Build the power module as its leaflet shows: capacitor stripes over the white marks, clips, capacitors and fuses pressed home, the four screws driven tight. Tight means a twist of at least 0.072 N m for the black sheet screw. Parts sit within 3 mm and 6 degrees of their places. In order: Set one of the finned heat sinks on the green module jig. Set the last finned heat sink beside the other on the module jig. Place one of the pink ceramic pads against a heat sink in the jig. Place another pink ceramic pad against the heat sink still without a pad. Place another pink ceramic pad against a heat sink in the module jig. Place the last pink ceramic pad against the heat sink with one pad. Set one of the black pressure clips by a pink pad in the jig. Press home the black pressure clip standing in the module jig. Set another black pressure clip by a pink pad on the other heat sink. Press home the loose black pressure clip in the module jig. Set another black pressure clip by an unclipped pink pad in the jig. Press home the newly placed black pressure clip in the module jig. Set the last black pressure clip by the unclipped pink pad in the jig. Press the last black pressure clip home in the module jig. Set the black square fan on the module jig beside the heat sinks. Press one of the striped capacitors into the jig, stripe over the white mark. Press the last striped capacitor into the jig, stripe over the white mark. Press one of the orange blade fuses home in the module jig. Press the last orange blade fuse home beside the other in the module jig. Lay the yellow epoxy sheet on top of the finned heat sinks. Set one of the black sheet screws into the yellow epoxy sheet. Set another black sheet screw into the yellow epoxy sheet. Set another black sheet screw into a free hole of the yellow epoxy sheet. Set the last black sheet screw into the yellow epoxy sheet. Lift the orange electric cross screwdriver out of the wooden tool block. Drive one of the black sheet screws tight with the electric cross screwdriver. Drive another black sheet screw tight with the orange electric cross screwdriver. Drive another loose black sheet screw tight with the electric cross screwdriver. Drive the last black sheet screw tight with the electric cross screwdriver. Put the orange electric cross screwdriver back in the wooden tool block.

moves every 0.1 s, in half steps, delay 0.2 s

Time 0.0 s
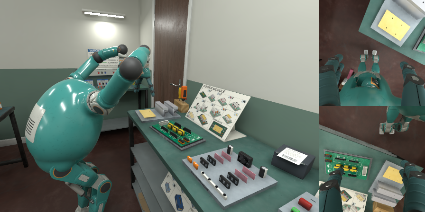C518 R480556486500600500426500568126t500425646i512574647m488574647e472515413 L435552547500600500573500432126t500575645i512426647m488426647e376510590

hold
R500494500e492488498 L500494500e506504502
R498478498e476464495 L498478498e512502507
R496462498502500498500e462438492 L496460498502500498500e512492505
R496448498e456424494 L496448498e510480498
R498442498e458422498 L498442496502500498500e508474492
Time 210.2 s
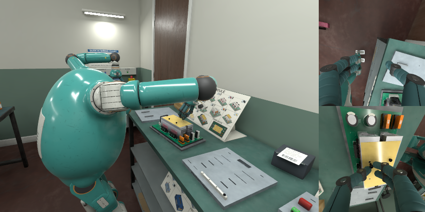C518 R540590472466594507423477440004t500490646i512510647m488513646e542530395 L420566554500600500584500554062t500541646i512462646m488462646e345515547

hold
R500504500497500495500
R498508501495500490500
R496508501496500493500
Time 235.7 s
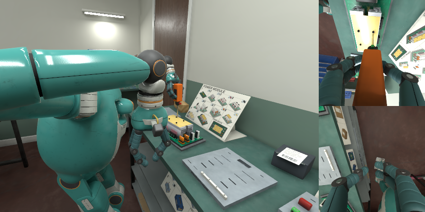C518 R495566338500600500405500469014t500484645i512514646m488515646e432513298 L530559484529584455583501556036t500526645i512474646m488474646e459514563

hold
hold
hold
hold
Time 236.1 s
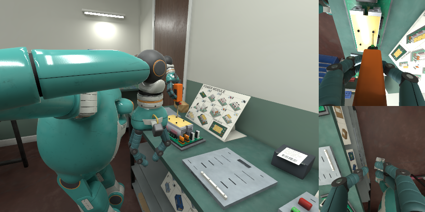C518 R495566338500600500405500469014t500484645i512514646m488515646e432513298 L530559484529584455583501556036t500526645i512474646m488474646e459514563

hold
L499518502
hold
hold
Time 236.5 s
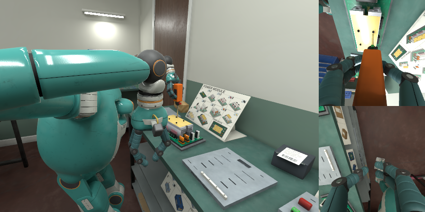C518 R495566338500600500405500469014t500484645i512514646m488515646e432513298 L530559484529584455583501556036t500526645i512474646m488474646e459514563

hold
hold
hold
hold
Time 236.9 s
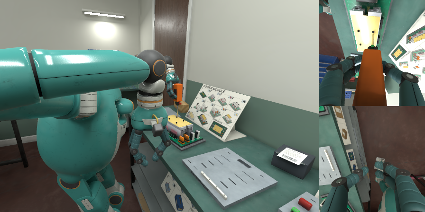C518 R495566338500600500405500469014t500484645i512514646m488515646e432513298 L530559484529584455583501556036t500526645i512474646m488474646e459514563

hold
hold
L502520501
hold
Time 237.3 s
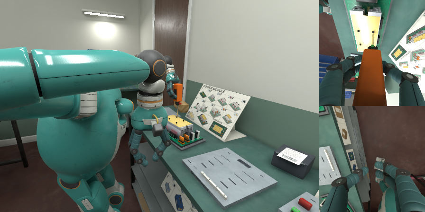C518 R495566338500600500405500469014t500484645i512514646m488515646e432513298 L530559484529584455583501556036t500526645i512474646m488474646e459514563

hold
L499520502502500504500
hold
hold
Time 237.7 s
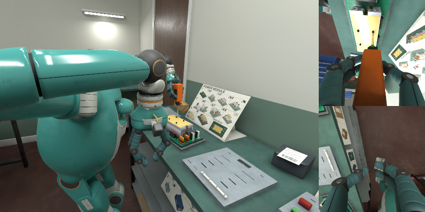C518 R495566338500600500405500469014t500484645i512514646m488515646e432513298 L530560484530584455583501556035t500526645i512474646m488474646e459514563

hold
hold
hold
hold
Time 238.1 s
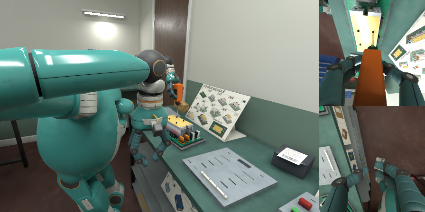C518 R495566338500600500405500469014t500484645i512514646m488515646e432513298 L530560484529584455583501556035t500526645i512474646m488474646e459514563

hold
hold
hold
L500508500
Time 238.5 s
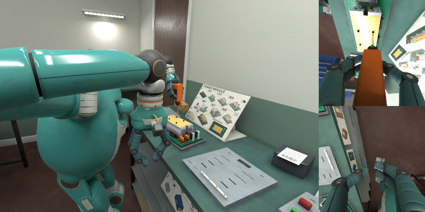C518 R495566338500600500405500469014t500484645i512514646m488515646e432513298 L530560484529584455583501556035t500526645i512473646m488474646e459514563

L500496500
L500490500
L500484500
L500484500
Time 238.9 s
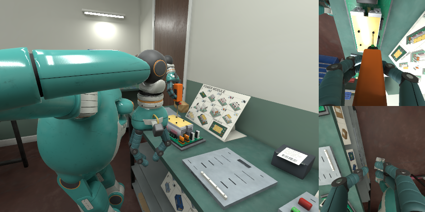C518 R495566338500600500405500469014t500484645i512514646m488515646e432513298 L530559484528585456583502556036t500526645i512474646m488474646e460514562

L500488500
hold
L500498500
hold
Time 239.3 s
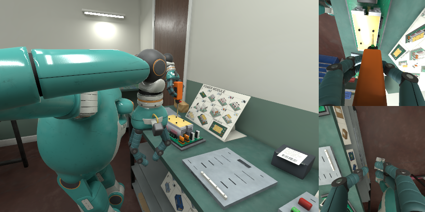C518 R495565338500600500405500469014t500484645i512514646m488515646e431513298 L530556484528585456583501556036t500526645i512474646m488474646e460513562

hold
L499506497497502498500
L499512497495504497500
L500514500
L500512500
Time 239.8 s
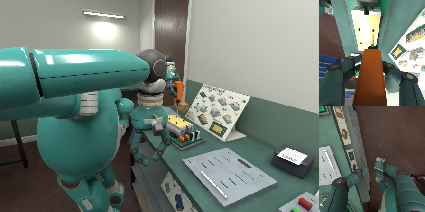C518 R495566338500600500405500469014t500484645i512514646m488515646e432513298 L530556484529584455583501555036t500526645i512474646m488474646e459513562

L500512500
L500512500
L500510500
L499512502
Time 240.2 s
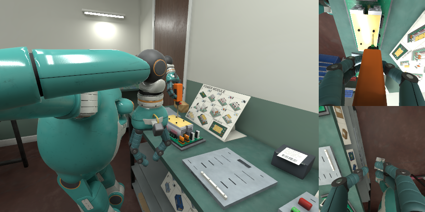C518 R495566338500600500405500469014t500484645i512514646m488515646e432513298 L530559484529584453584501554036t500526645i512474646m488474646e459514563

L501512503502500501500
hold
L500514500
hold
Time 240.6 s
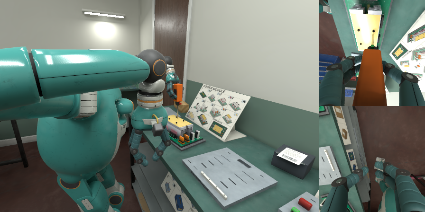C518 R495566338500600500405500469014t500484645i512514646m488515646e432513298 L530559484529583453584501554036t500526645i512474646m488474646e459514563

hold
hold
hold
hold
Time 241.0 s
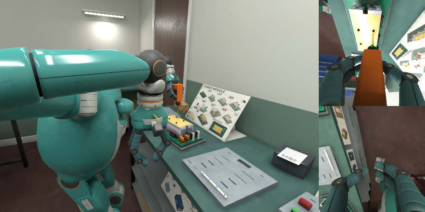C518 R495566338500600500405500469014t500484645i512514646m488515646e432513298 L530559484530583453584501554036t500526645i512474646m488474646e459514563

hold
hold
L499516502
hold
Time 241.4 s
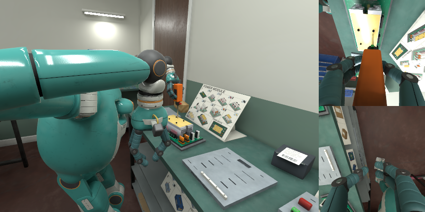C518 R495566338500600500405500469014t500484645i512514646m488515646e432513298 L530559484530583453584501554036t500526645i512474646m488474646e459514563

hold
hold
hold
hold
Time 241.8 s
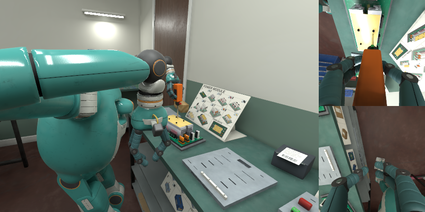C518 R495566338500600500405500469014t500484645i512514646m488515646e432513298 L530560484530583453584501554036t500526645i512474646m488474646e459514563

hold
hold
L502518501
hold
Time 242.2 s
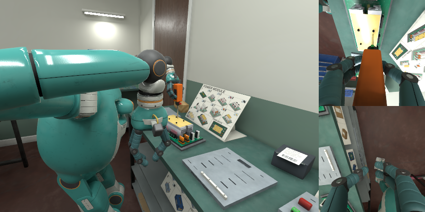C518 R495566338500600500405500469014t500484645i512514646m488515646e432513298 L530560484530583453584501554036t500526645i512473646m488474646e459514563

L499518502
hold
hold
hold
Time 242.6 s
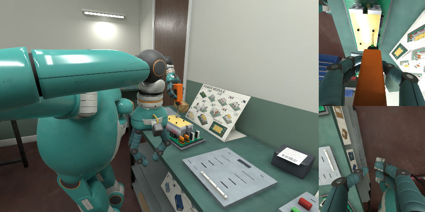C518 R495566338500600500405500469014t500484645i512514646m488515646e432513298 L530560484530583453584501554035t500526645i512473646m488474646e459515563

hold
hold
hold
L500520500
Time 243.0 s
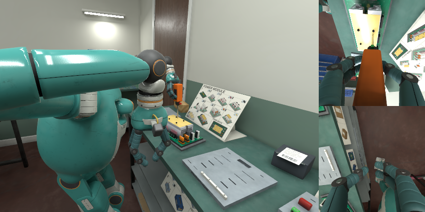C518 R495566338500600500405500469014t500484645i512514646m488515646e432513298 L530560484530583453584501554035t500526645i512473646m488474646e459515563

hold
hold
hold
hold
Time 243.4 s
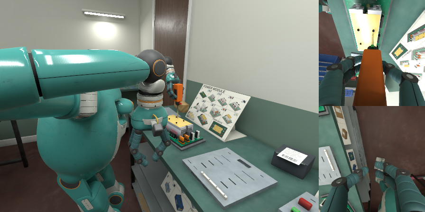C518 R495566338500600500405500469014t500484645i512514646m488515646e432513298 L530560484530583453584501554035t500526645i512473646m488474646e459515563

hold
hold
hold
hold
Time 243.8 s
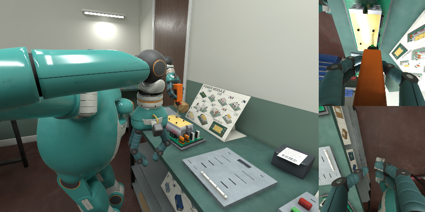C518 R495566338500600500405500469014t500484645i512514646m488515646e432513298 L530560484530583453584501554035t500526645i512473646m488474646e459515563

hold
hold
L499506502
L501496503
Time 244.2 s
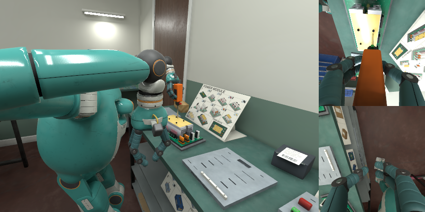C518 R495566338500600500405500469014t500484645i512514646m488515646e432513298 L530560484530583453584501554035t500526645i512473646m488474646e459515563

L502490501
L501484498
L498484499
L500488500
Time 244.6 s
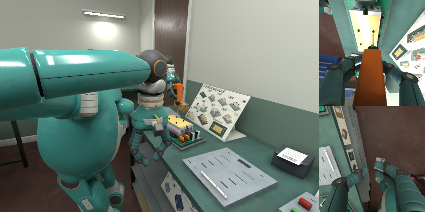C518 R495566338500600500405500469014t500484645i512514646m488515646e432513298 L530559484529584454584501554036t500526645i512474646m488474646e459514563

L500492500
L500498500
hold
hold
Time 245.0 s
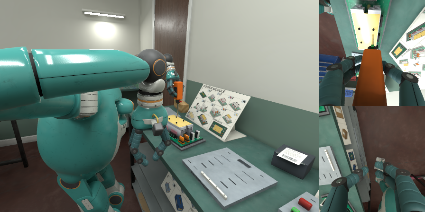C518 R495565338500600500405500469014t500484645i512514646m488515646e432513298 L530556484529584454584501554036t500526645i512474646m488474646e459514563

hold
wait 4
L500506500498498499500
L500512500
L499514502
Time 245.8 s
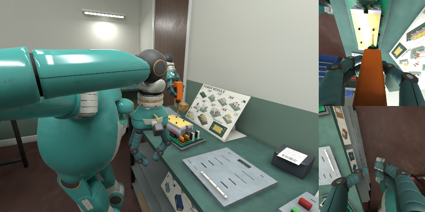C518 R495566338500600500405500469014t500484645i512514646m488515646e432513298 L530556484529584454584501554036t500526645i512474646m488474646e459514563

L501510503
L502510501
L500512500
L498512499
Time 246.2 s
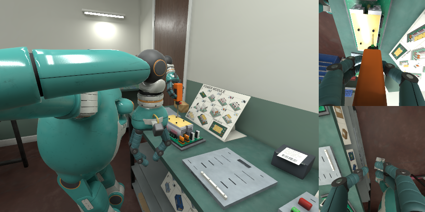C518 R495566338500600500405500469014t500484645i512514646m488515646e432513298 L530559484530583453584501555036t500526645i512474646m488474646e458514563

L499514502
hold
hold
L500514500
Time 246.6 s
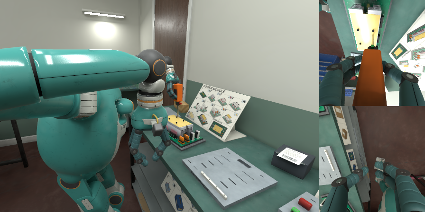C518 R495566338500600500405500469014t500484645i512514646m488515646e432513298 L530560484531583453583500555036t500526645i512473646m488474646e458515563

hold
hold
hold
L500516500
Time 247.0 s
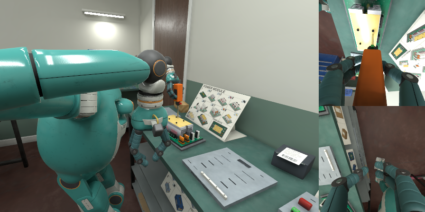C518 R495566338500600500405500469014t500484645i512514646m488515646e432513298 L530560484531583453583501555036t500526645i512473646m488474646e458515563

hold
hold
hold
hold
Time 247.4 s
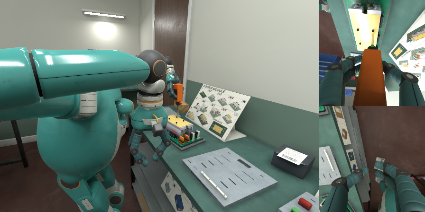C518 R495566338500600500405500469014t500484645i512514646m488515646e432513298 L530560484531583453583501555035t500526645i512473646m488474646e458515563

hold
L498518499
hold
hold
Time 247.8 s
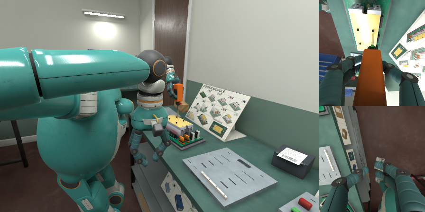C518 R495566338500600500405500469014t500484645i512514646m488515646e432513298 L530560484531583453583501555036t500526645i512473646m488474646e458515563

hold
hold
hold
hold
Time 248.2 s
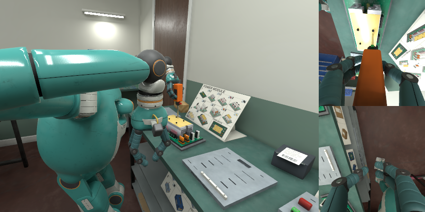C518 R495566338500600500405500469014t500484645i512514646m488515646e432513298 L530560484531583453583500555035t500526645i512473646m488474646e458515563

hold
L500520500
hold
hold
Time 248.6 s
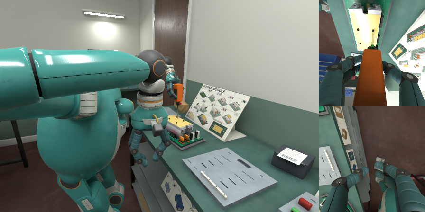C518 R495566338500600500405500469014t500484645i512514646m488515646e432513298 L530560484531583453583501555035t500526645i512473646m488474646e458515563

hold
hold
hold
hold
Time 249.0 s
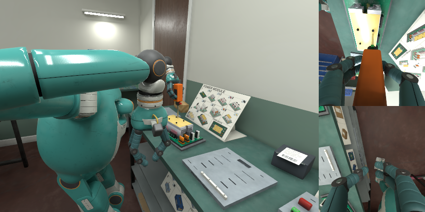C518 R495566338500600500405500469014t500484645i512514646m488515646e432513298 L530560484531583453583500555035t500526645i512473646m488474646e458515563

hold
hold
hold
hold
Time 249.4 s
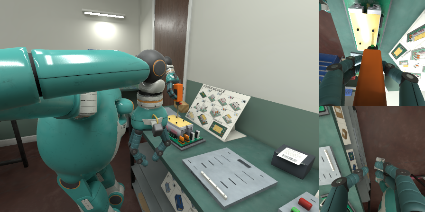C518 R495566338500600500405500469014t500484645i512514646m488515646e432513298 L530560484531583453583500555035t500526645i512473646m488474646e458515563

hold
hold
hold
hold
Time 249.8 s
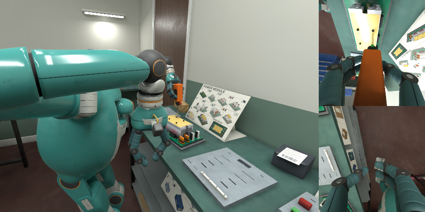C518 R495566338500600500405500469014t500484645i512514646m488515646e432513298 L530560484531583453583500555035t500526645i512473646m488474646e458515563

hold
L499508502
L499496502
L500490500
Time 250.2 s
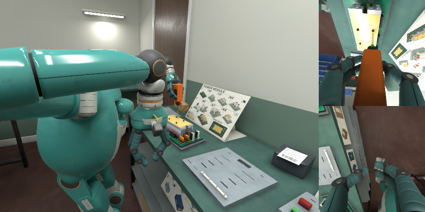C518 R495566338500600500405500469014t500484645i512514646m488515646e432513298 L530560484531583453583500555035t500526645i512473646m488474646e458515563

L501486498
L498486499
L498488499
hold
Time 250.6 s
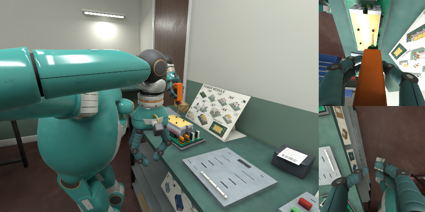C518 R495566338500600500405500469014t500484645i512514646m488515646e432513298 L530558484530583453584501555036t500526645i512473646m488474646e458514563

hold
L500500500
hold
hold
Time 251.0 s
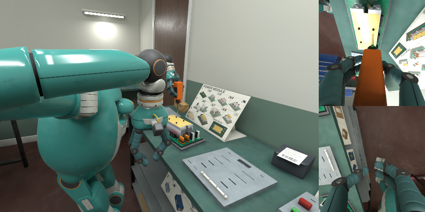C518 R495566338500600500405500469014t500484645i512514646m488515646e432513298 L530556484530583453584501555036t500526645i512473646m488474646e458514563

L499498502507502504500
L500498504512502507500e517486487
L499498502509502505500
hold
hold
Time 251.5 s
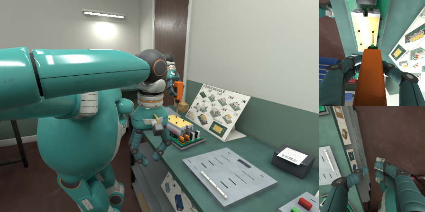C518 R495566338500600500405500469014t500484645i512514646m488515646e432513298 L530556485527587458584501554036t500526645i512473646m488474646e460513562

hold
L502504501502500501500
L502510501
L500512500
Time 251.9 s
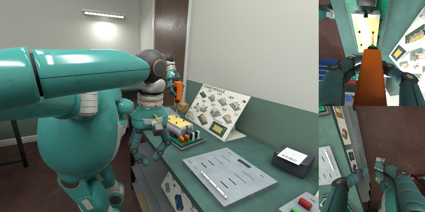C518 R495566338500600500405500469014t500484645i512514646m488515646e432513298 L530556485526587458584501554036t500526645i512473646m488474646e461512561

L498512499
L499512502
L499518502
L499520502
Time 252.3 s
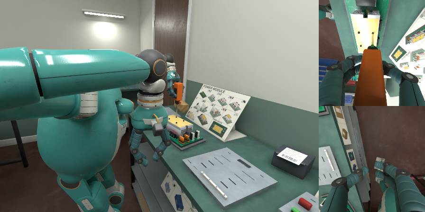C518 R495566338500600500405500469014t500484645i512514646m488515646e432513298 L530558484526587458584500554036t500526645i512473646m488474646e461513561

L501522503
L501522503
hold
L499522502
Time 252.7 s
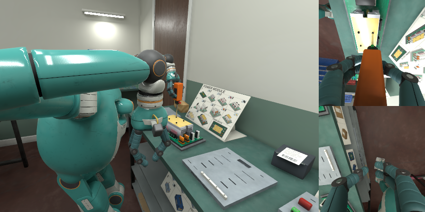C518 R495566338500600500405500469014t500484645i512514646m488515646e432513298 L530558484527587458584500554035t500526645i512473646m488474646e461513562

hold
hold
hold
hold
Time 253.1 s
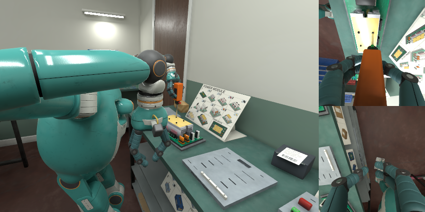C518 R495566338500600500405500469014t500484645i512514646m488515646e432513298 L530558484527587458584500554035t500526645i512473646m488474646e461513562

L499522502
hold
L500522504
hold
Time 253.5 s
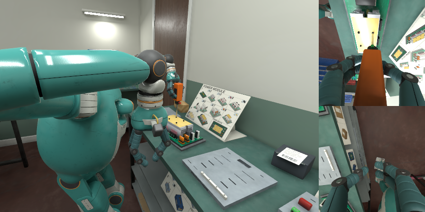C518 R495566338500600500405500469014t500484645i512514646m488515646e432513298 L530559484527587458584500554035t500526645i512473646m488474646e461513562

hold
L499522502
hold
hold
